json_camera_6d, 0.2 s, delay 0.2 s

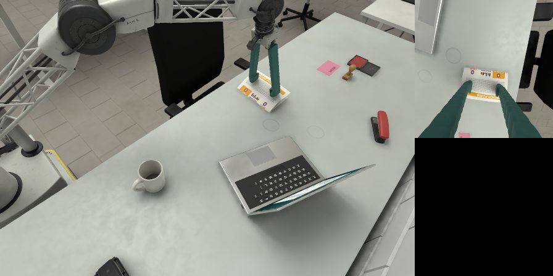R 260 -248 1103, 20 42 88, -65 -62 44, 99. Camera 1535, 4 -61 -79
{"arm": {"position": [0.260, -0.248, 1.103], "rotation": [-0.734, 0.663, -0.146, -0.648, -0.619, 0.443], "gripper": 0.099}}

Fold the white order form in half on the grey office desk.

{"arm": {"position": [0.265, -0.237, 1.125], "rotation": [-0.734, 0.663, -0.147, -0.648, -0.619, 0.443], "gripper": 0.099}}
